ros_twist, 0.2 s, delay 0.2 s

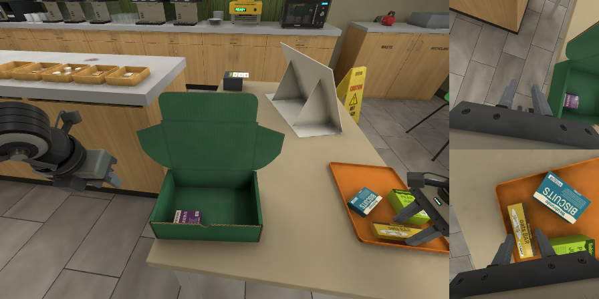R 351 -427 807, 2 19 -98, 99 -13 0, 44. L 411 267 904, 38 -1 -93, -3 -100 0, 32. Base. Head 0 40. Camera 125 0 1241, 77 0 -64, 0 -100 0

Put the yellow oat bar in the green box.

right_twist: {linear: {x: 0.000, y: 0.001, z: -0.003}, angular: {x: 0.00, y: 0.01, z: -0.04}}
right_gripper: {position: 0.036}
left_twist: {linear: {x: 0.000, y: 0.000, z: 0.000}, angular: {x: 0.00, y: 0.00, z: 0.00}}
left_gripper: {position: 0.032}
cmd_vel: {linear: {x: 0.000, y: 0.000}, angular: {z: 0.00}}
head: {pan: 0.00, tilt: 0.00}
